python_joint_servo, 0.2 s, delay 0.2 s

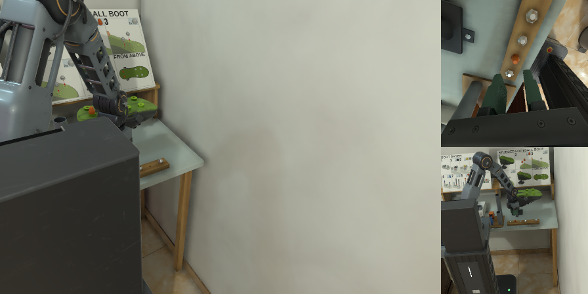R joints 52 26 128 0 26 10, 274 -277 109, 0 0 -100, -88 -47 0, 28. Torso joints 555. Base. Camera -442 12 689, 57 -60 -57, -65 -75 14
arm.servo_j([0.913, 0.457, 2.232, -0.001, 0.454, 0.172])
arm.gripper.move(0.028)
torso.move(0.555)
base.move(0.000, 0.000, 0.000)

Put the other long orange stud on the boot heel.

arm.servo_j([0.913, 0.555, 2.222, -0.003, 0.361, 0.176])
